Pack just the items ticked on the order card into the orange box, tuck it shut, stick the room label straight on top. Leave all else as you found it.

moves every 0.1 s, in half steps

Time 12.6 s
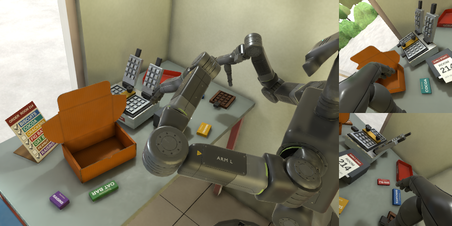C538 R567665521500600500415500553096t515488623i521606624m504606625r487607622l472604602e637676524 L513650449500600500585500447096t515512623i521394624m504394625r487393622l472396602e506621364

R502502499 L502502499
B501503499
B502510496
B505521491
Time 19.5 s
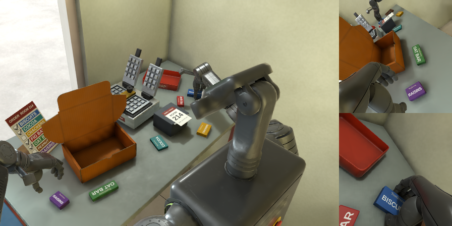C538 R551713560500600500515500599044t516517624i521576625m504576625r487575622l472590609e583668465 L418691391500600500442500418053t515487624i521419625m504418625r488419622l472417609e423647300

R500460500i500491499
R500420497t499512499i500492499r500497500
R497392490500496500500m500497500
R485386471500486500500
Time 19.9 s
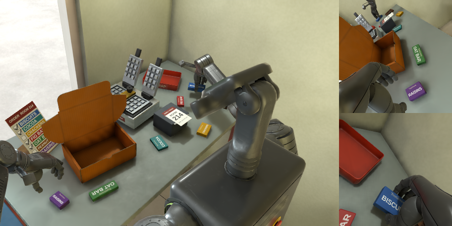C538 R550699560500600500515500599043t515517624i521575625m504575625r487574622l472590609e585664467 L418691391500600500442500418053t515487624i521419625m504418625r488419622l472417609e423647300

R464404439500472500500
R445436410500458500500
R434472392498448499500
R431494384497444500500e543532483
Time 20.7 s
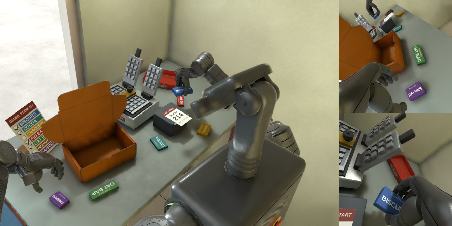C538 R526684521500600501451499587043t515517625i521575625m504575625r487574622l472590609e598672462 L418691391500600500442500418053t515487624i521419625m504418625r488419622l472417609e423647300

R426502380497444500500
R426502380497442500500
R426502380499442502500
R425502381499442502500
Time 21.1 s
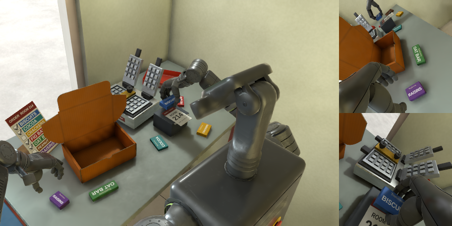C538 R512684497500600500422500562043t515517625i521575625m504575625r487574622l472590609e595676461 L418691391500600500442500418053t515487624i521419625m504418625r488419622l472417609e423647300

R423502383499442502500
R417500391499444502500
R408500399500444500500
R399500408500442500500
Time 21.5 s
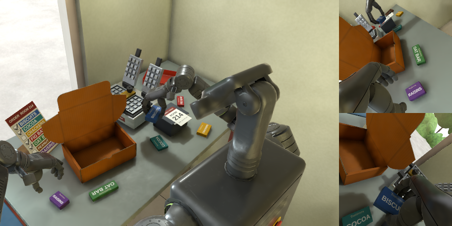C538 R495684475500600500404500527043t515517625i521575625m504575625r487574622l472590609e583678460 L418691391500600500442500418053t515487624i521419625m504418625r488419622l472417609e423647300

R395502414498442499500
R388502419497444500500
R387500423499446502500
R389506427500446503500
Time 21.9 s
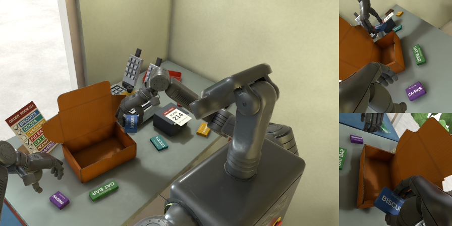C538 R473684458501600500401501487043t515517625i521575625m504575625r487574622l472590609e562676458 L418691391500600500442500418053t515487624i521419625m504418625r488419622l472417609e423647300

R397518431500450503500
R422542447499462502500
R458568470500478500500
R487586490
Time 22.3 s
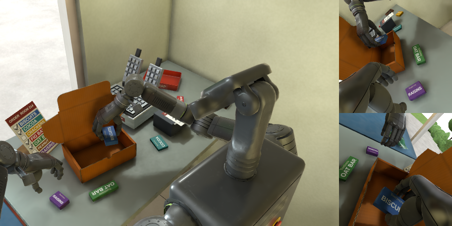C538 R456691447501600500408500460042t515518625i521575625m504575625r487574622l472590609e547674452 L418692391500600500442500418053t515487624i521419625m504418625r488419622l472417609e423647300

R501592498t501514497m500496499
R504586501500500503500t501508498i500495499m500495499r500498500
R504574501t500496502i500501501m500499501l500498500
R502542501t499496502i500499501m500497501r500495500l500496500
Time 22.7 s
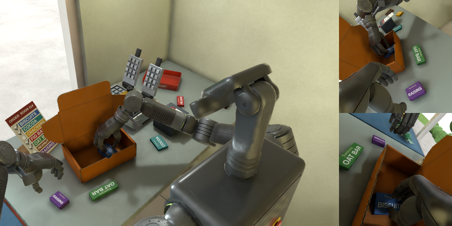C538 R456708447499600500409499460020t516532622i521565624m504569624r487571621l472590609e550681448 L418691391500600500442500418053t515487624i521419625m504418625r488419622l472417609e423647300

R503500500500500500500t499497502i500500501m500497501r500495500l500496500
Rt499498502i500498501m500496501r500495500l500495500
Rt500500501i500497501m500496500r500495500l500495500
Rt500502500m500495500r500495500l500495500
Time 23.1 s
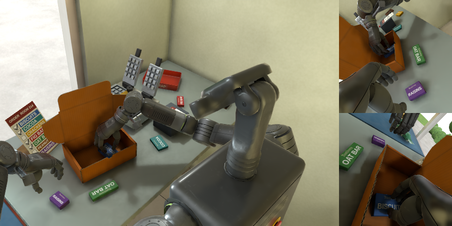C538 R456707447499600500409499459020t515530624i521565625m504566625r487565621l472584609e550681449 L418692391500600500443500418053t515487624i521419625m504418625r488419622l472417609e423647300

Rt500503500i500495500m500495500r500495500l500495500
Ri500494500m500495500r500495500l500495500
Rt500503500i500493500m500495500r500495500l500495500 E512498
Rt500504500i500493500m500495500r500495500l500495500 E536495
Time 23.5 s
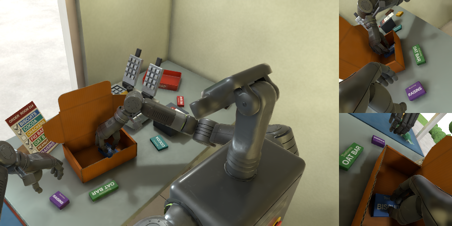C538 R456707447499600500409499459011t515533624i521558626m504560625r487558622l472577609e550681448 L418691391500600500442500418053t515487624i521419625m504418625r488419622l472417609e423647300

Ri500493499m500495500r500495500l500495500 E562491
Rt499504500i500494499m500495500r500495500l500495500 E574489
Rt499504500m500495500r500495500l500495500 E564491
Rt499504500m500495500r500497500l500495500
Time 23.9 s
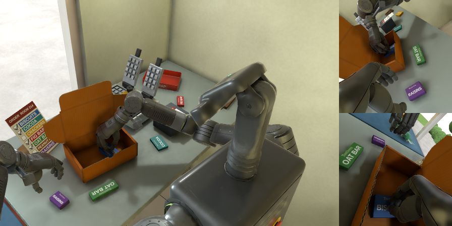C538 R456707447499600500409499459000t515537624i521551625m504553626r487552622l472571609e550681449 L418691391500600500442500418053t515487624i521419625m504418625r488419622l472417609e423647300

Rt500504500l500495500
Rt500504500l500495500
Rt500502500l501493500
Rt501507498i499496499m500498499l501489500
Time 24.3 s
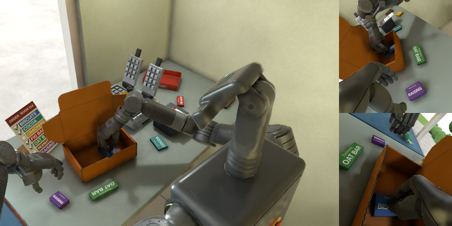C538 R456707447499600500409499459000t515540625i521552625m504550626r487551622l472564609e550681449 L418691391500600500442500418053t515487624i521419625m504418625r488419622l472417609e423647300

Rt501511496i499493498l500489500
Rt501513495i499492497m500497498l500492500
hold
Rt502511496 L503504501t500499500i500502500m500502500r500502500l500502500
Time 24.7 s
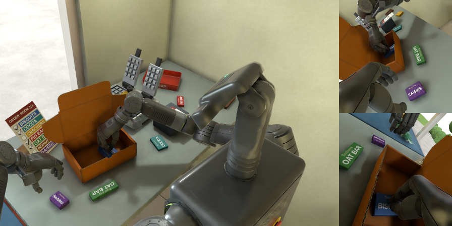C538 R456707447499600500409499459000t514543624i521551625m504549625r487551622l472553609e550681449 L418691391500600500442500418053t515487624i521419625m504418625r488419622l472417609e423647300

R503496501t501501499i500501500m500506501r499507501l499506502 L512524497t500496500m500501500
R503490501t501482502i500516502m499519503r499519502l499517503 L524550494500502500500t500499500
R502490499t501467501i501528501m499530502r499529501l500527501 L531574492500504500500t500496500i500502500
R502494499t500467501i500533500m500530500r500529499l501527498 L526584492t500501500i500501500m500501500
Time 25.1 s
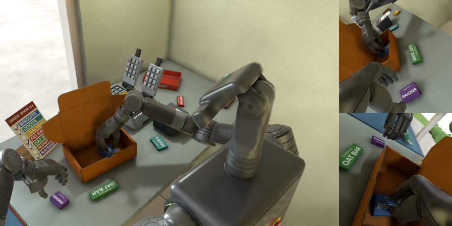C538 R456706447500600500409499459021t515529625i521564627m503566627r486568624l471569612e550681449 L421700390500600500441500419049t515485624i521421625m504420625r488420622l472419609e424650298

Ri500521498m501519498r501519498 L517580496500502500500
Rt500491499i500510498m501510498l501510498 L508566497
Ri500503499 L503538501
L502516499
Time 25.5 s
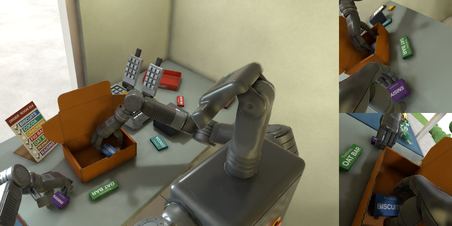C538 R456706447500600500409499459063t515508625i521585625m504586625r487587622l472588609e550681449 L423713390500600500441500420049t515485624i521421625m504420625r488420622l472419609e425655298

hold
L502502499i500499500
hold
hold
Lt499500500
hold
R502502499
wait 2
Lt500495500i500505500m500504500r500505500l500505500
hold
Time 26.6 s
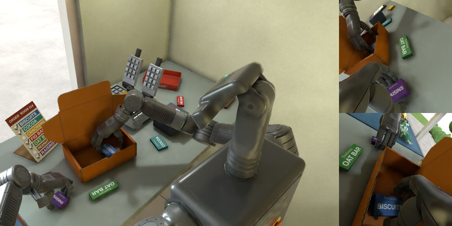C538 R456706447500600500409499460064t515507624i521586625m504586625r487587622l472588609e550681449 L423713390500600500441500419049t515485624i521421625m504421625r488421622l472420609e425655298

R503502501 Lm500504500r500505500l500505500
Lt500496500i500505500m500504500r500505500l500505500
Lt500496500i500505500m500504500r500505500l500505500
Lt500496500i500505500m500504500r500505500l501505500
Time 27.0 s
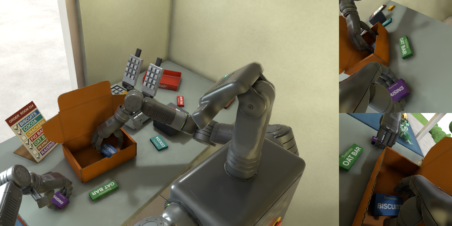C538 R456706447500600500409499459064t515507624i521586625m504586625r487587622l472588609e550681449 L423713390500600500441500419038t515481625i521428625m504427625r488428622l472427609e425655298

Lt500495500i500505500m500504501r500505500l501505500
Lt500499500i500503500m500504501r500505500l500505500
Li500500499m500505500r500500499l500505500
Lm500506500r500499500l500505500
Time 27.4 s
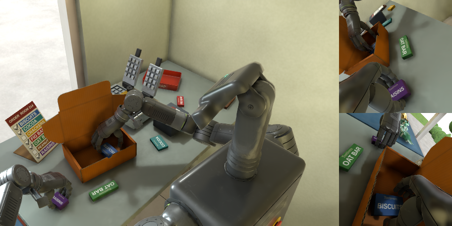C538 R456706447500600500409499460064t515507624i521586625m504586625r487587622l472588609e550681449 L423713390500600500441500419035t515481625i521430626m504431626r488432622l472433609e425655298

Lt500492499i500503500m500501500r500501500l500502500
Lt500487498i500506500m500501499r500501500
Lt501483496i500508499m500502498r500502499
Lm500503498r500502499
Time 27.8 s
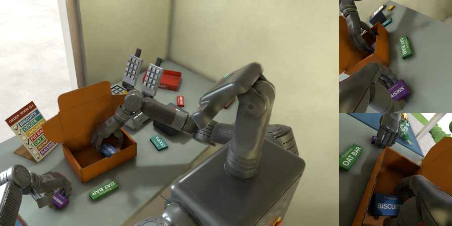C538 R456706447500600500409499460064t515507624i521586625m504586625r487587622l472588609e550681449 L423713390500600500441500419033t515479625i521431626m504431626r488431622l472435609e425655298

R502488499 L502490499t501485497i500509498m500505499l500501500
R502464499 L502464499m500505499r500502500
R503432501 L502430503e493468497
R507406503 L504398507
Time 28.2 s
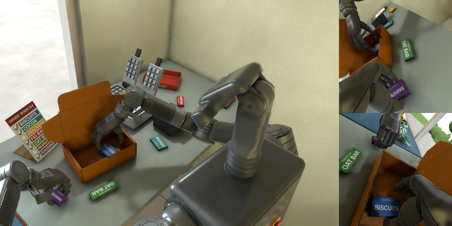C538 R456701447500600500409500460064t515507624i521586625m504586625r487587622l472588609e549678450 L423708390500600500441500419032t515478624i521431626m504431626r487432622l472436609e425652298

R529408512500498500500 L511388524
R567438530500494500500 L523398554
R599478545499492498500 L537430586
R613500555499492498500 L546464611e491490604
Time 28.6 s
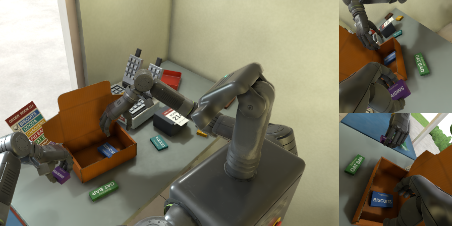C538 R464686451499600500410499457064t515507624i521586625m504586625r487587622l472588609e555674456 L426688397500600500441500419032t515479624i521431626m504431626r487432622l472436609e422647307

R616508556499490498500 L550488620e499496615
R617510555500490500500 L551498622e507496617
R616510553500490500500 L551506617e516500612
R611512549499492498500 L546520606
